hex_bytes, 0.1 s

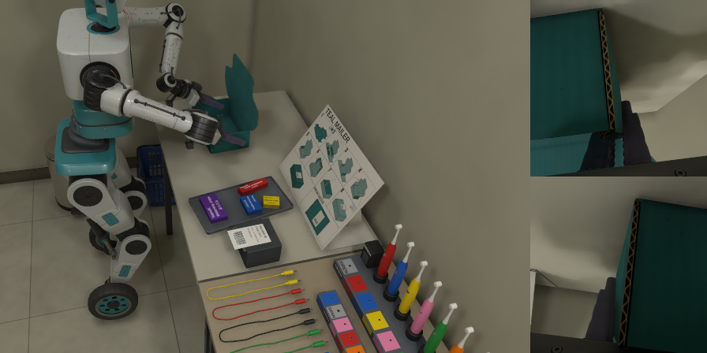R 16 1163 1546, 78 53 33, -39 0 92, 9. L -81 1147 1760, 78 53 33, -39 1 92, 9. Base. Camera 1997, 6 65 76, 100 -9 0

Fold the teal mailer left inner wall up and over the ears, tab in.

8027FB7FD800800800F41800800800800800800F75800800800
